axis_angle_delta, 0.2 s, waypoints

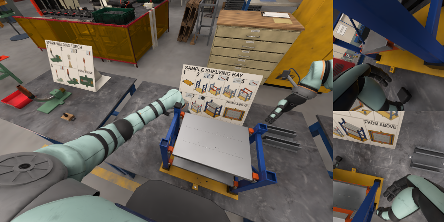R 508 -257 992, -76 53 -37, 27 -26 -93, 24, tips 13 21 105, 18 58 105, 4 58 105. L 513 37 798, 22 -12 -97, 43 90 -2, 46, tips 12 -10 104, 18 -69 105, 3 -69 105. Base. Head 19 46. Camera 119 26 1394, 58 23 -78, 33 -94 -3

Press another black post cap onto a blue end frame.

right position: 0.0 0.0 0.0; thumb: 0.0 0.0 -0.1; index: 0.0 0.0 0.0; middle: 0.0 0.1 -0.1
left position: 0.3 -0.2 -2.3; rotation: 0.78 0.07 -0.62 0.6; gripper: 4.6; thumb: 0.0 0.0 0.0; index: 0.0 0.1 0.0; middle: 0.0 0.0 0.0
base: 0.0 0.0 0.0
